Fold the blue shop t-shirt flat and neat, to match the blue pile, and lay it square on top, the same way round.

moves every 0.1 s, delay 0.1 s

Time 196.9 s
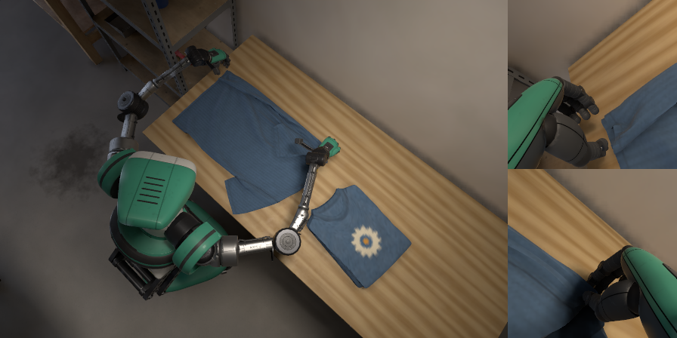C572 R584816374512599512566483573000t516544622i520559626m503558626r488551621l472553609e534778270 L469800469506600506433508426036t515479624i521428625m504428625r487427621l472426609e378783409

L509494510
L506495507501500499500
L503498504
L501499501
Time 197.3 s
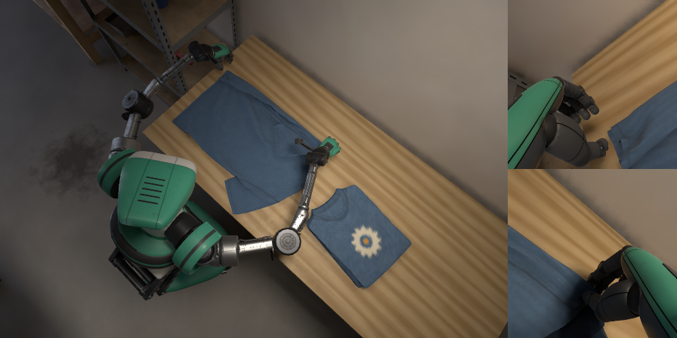C572 R584816374512599512566483573000t516544622i520559626m503558626r488551621l472553609e534778270 L472798473507600506433509427036t515479624i521428625m504428625r487427621l472426609e384781408

hold
hold
L501502501500500501500t500499500
L503505502499500502500t500498500i500502500m500502500r500502500l500501500
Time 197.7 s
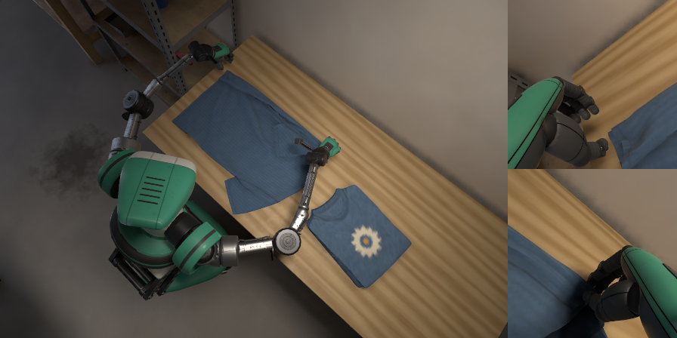C572 R584816374512599512566483573000t516544622i520559626m503558626r488551621l472553609e534778270 L472798473507600507433510427036t515479624i521428625m504428625r487427621l472426609e384781408

L505508503497500503500t501495500m500501500
L507511504496500504500t500498500m500502500l500502500
L507514504495500506500t500496499i500502500r500502500l500503500
L507517504494499506500t501489498i500506499m500503500r500502500
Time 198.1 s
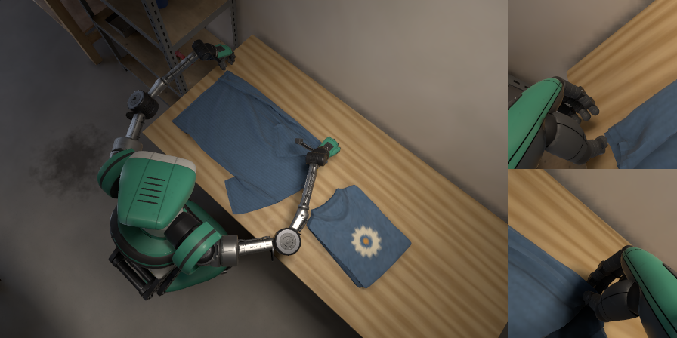C572 R584816374512599512566483573000t516544622i520559626m503558626r488551621l472553609e534778270 L474802474502600502432503426030t515475624i521430625m504429625r487429621l472427609e389780408

L505518503495499505500t500499500i500501500m500500501
L503518502496500504500t500495499i500503499m500502499
L502516502498500503500t499506501i500498501m500501500
L502514501498500502500
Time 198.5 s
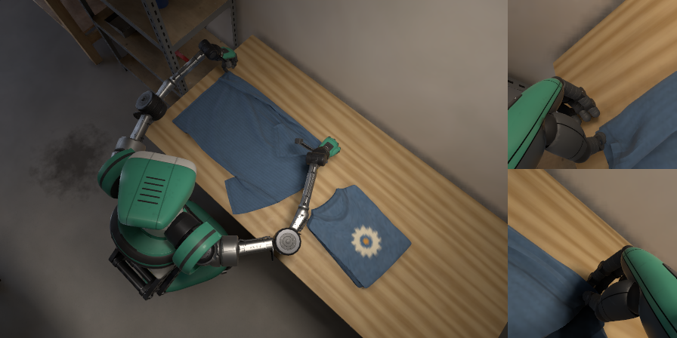C572 R584816374512599512566483573000t516545622i520559626m503558626r488551621l472553609e534778270 L476810475495600495433493426022t515470623i521434625m504431625r487431621l472429609e399779406

L501511500499500502500
L500508500499500501500
L500504501
hold
